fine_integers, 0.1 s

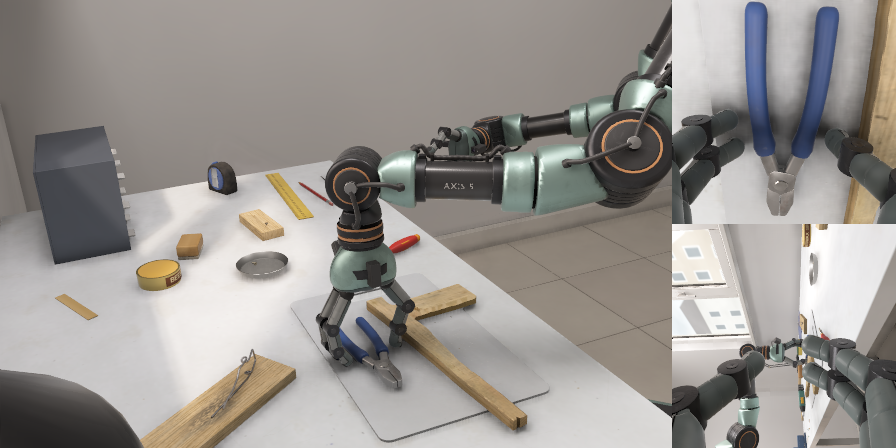R 546 -25 856, 30 95 1, 1 0 -100, 27, tips 0 -23 146, 12 21 146, -12 21 146. L 463 551 782, -5 5 -100, -70 -72 0, 62, tips 0 40 145, 12 -42 147, -12 -38 146. Camera 149 1296 1302, 39 -83 -39, -91 -41 -6
54580,-2537,85555,-15527,2369,-2481,2740,0,-2314,14556,1152,2135,14627,-1151,2138,14649,46344,55108,78166,-28843,11712,1009,6240,0,3959,14518,1152,-4190,14658,-1151,-3792,14638

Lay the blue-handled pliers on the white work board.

54611,-2511,85543,-15525,2371,-2478,2747,0,-2323,14554,1151,2139,14626,-1151,2127,14654,46398,55105,78908,-28855,11719,1021,6438,0,3986,14519,1151,-4523,14702,-1151,-3882,14642
